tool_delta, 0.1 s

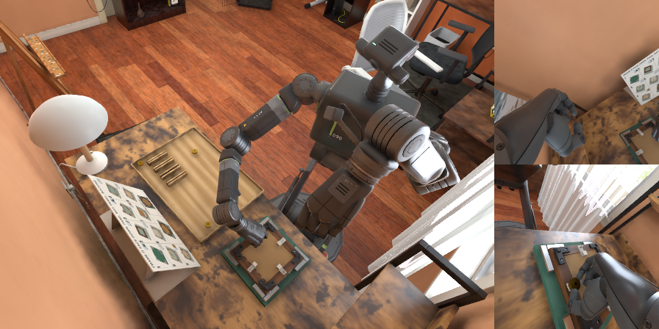R 113 1089 447, 1 100 -1, 99 -1 -16, 11, tips 18 28 107, 18 64 108, 7 43 74, -10 40 66, -22 39 59. L 174 525 258, 0 100 0, 75 0 66, 6, tips 17 -32 106, 18 -62 108, 6 -43 74, -10 -41 66, -22 -39 59. Base. Camera 1145, 7 81 59, 100 -8 0

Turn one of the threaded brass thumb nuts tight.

R501500500501501500489t500505497i501495497m500500498r500500498l501500498 L501501499500500500499t500500501i500500500m500500500r500500500l500500500 B500500500
